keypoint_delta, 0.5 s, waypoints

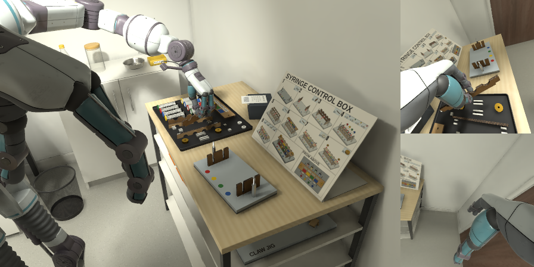R -145 195 241, 0 100 0, 99 0 -14, 119, tips 21 -14 152, 30 130 154, 6 130 155. L -42 593 1071, -7 100 -2, -76 -3 65, 2, tips 21 -46 153, 34 -68 155, 9 -69 154. Base. Camera 729, -4 54 84, 100 7 0

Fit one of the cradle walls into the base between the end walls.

R500500500500500499500500499 L551496373481496481482499505t501491498i499504499m500504498 B500500500
